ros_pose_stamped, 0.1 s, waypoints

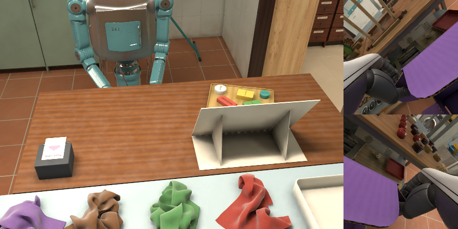R 417 -136 435, 1 0 -100, 94 -33 1, 0, tips 17 38 124, 21 49 125, 6 50 125. L 425 141 434, 1 0 -100, -100 -5 -1, 0, tips 14 -39 124, 21 -50 125, 3 -51 125. Base. Camera 2063 35 1866, -77 10 -63, 13 99 0
right_pose: {position: {x: 0.4166, y: -0.1356, z: 0.4349}, orientation: {x: 0.816, y: 0.578, z: 0.005, w: 0.002}}
right_gripper: {position: 0.0000}
right_thumb: {thumb_x: 0.0169, thumb_y: 0.0378, thumb_z: 0.1238}
right_index: {index_x: 0.0212, index_y: 0.0494, index_z: 0.1251}
right_middle: {middle_x: 0.0064, middle_y: 0.0500, middle_z: 0.1252}
left_pose: {position: {x: 0.4253, y: 0.1412, z: 0.4340}, orientation: {x: -0.724, y: 0.690, z: -0.005, w: 0.004}}
left_gripper: {position: 0.0000}
left_thumb: {thumb_x: 0.0144, thumb_y: -0.0386, thumb_z: 0.1235}
left_index: {index_x: 0.0212, index_y: -0.0499, index_z: 0.1250}
left_middle: {middle_x: 0.0027, middle_y: -0.0512, middle_z: 0.1248}
base: {forward: 0.0000, left: 0.0000, turn_left: 0.000}

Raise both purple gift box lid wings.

right_pose: {position: {x: 0.4149, y: -0.1355, z: 0.4723}, orientation: {x: 0.820, y: 0.572, z: 0.004, w: 0.001}}
right_gripper: {position: 0.0003}
right_thumb: {thumb_x: 0.0218, thumb_y: 0.0679, thumb_z: 0.1088}
right_index: {index_x: 0.0184, index_y: 0.0298, index_z: 0.1152}
right_middle: {middle_x: 0.0051, middle_y: 0.0385, middle_z: 0.1189}
left_pose: {position: {x: 0.4241, y: 0.1407, z: 0.4717}, orientation: {x: -0.722, y: 0.692, z: 0.001, w: 0.001}}
left_gripper: {position: 0.0007}
left_thumb: {thumb_x: 0.0177, thumb_y: -0.0677, thumb_z: 0.1095}
left_index: {index_x: 0.0194, index_y: -0.0307, index_z: 0.1153}
left_middle: {middle_x: 0.0046, middle_y: -0.0409, middle_z: 0.1193}
base: {forward: 0.0001, left: 0.0001, turn_left: 0.000}
